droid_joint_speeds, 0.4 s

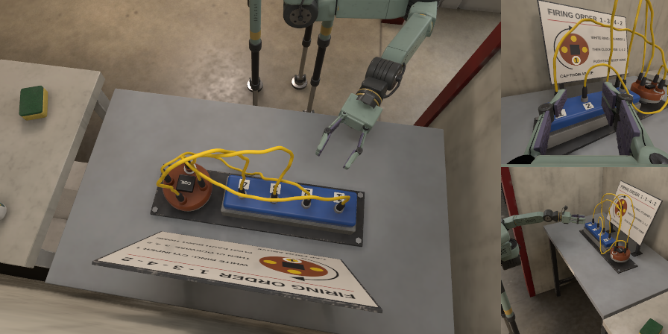R joints -83 96 75 121 90 17 -14, 794 9 175, 80 -58 -12, -58 -81 2, 60. Torso joints 530. Base. Camera 1116 -191 922, -38 0 -93, 6 100 -2

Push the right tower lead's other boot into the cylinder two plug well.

[-0.04, -0.03, -0.05, 0.02, -0.12, 0.04, 0.12, 0.50, 0.001, 0.000, 0.000, 0.000]
